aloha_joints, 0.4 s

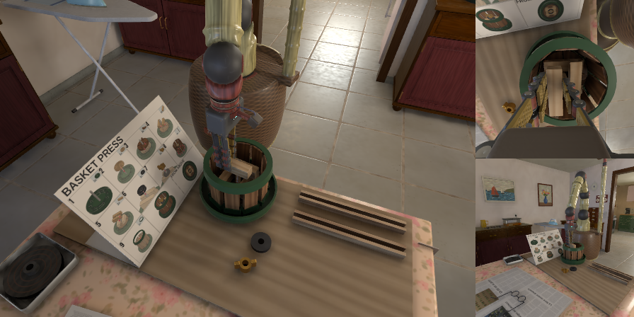R joints -29 -2 40 107 0 35 118, 403 211 967, -2 -1 -100, -100 -2 2, 26. Torso joints 264. Base. Camera 852 516 1519, -60 -36 -71, -52 86 0
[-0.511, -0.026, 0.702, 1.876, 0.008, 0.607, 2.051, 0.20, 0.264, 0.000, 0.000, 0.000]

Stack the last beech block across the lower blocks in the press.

[-0.513, 0.033, 0.759, 1.862, 0.009, 0.497, 2.051, 0.13, 0.264, 0.000, 0.000, 0.000]
